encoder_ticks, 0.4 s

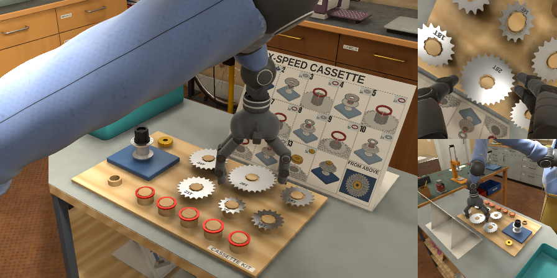R joints -31 125 11 102 -61 24 23, 665 -645 43, -1 0 -100, -14 99 0, 122, tips 0 -73 177, 15 71 178, -15 71 178. Torso joints 574. Base. Camera -315 -760 691, 85 19 -49, 23 -97 1
1696,3466,2175,3204,1359,2317,2308,122,0,-73,177,15,71,178,-15,71,178,574,0,0,2048

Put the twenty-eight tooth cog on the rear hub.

1696,3465,2175,3205,1360,2315,2308,112,0,-68,177,15,66,178,-15,66,178,574,0,0,2048
